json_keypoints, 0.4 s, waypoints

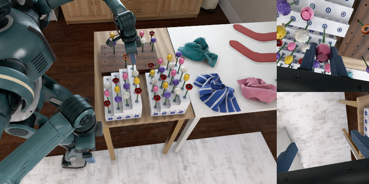R 315 -363 318, 0 0 -100, 0 100 0, 110. L 490 42 264, 14 -1 -99, -2 100 -1, 27. Base. Camera 418 -599 945, 9 55 -83, 99 -11 3
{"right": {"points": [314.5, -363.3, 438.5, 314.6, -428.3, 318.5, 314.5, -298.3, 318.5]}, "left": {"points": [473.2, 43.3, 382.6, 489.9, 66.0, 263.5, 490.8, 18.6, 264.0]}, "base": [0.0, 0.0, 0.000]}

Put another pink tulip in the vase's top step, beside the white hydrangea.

{"left": {"points": [473.5, 43.0, 371.5, 490.1, 60.8, 252.5, 490.8, 23.2, 252.9]}, "base": [0.0, 0.2, 0.000]}
